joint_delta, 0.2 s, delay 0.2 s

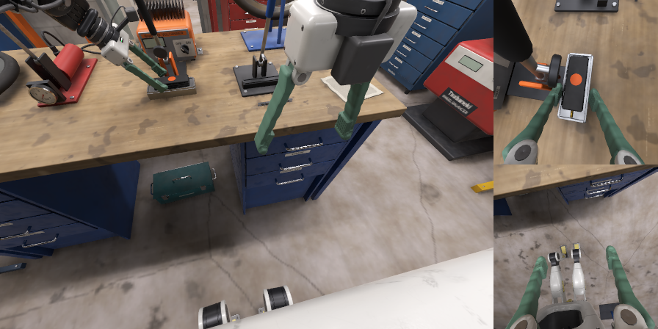R joints 167 26 -86 127 -84 41 -165, 408 -145 1042, 0 0 -100, 0 -100 0, 124. L joints 141 9 -128 36 -41 54 51, 855 145 914, 16 -50 -85, -98 0 -19, 57. Torso joints 276. Camera 234 -15 1254, 54 -12 -83, -21 -98 0

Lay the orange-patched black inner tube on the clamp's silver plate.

R501500501501500501501500 L530531526549470471508500
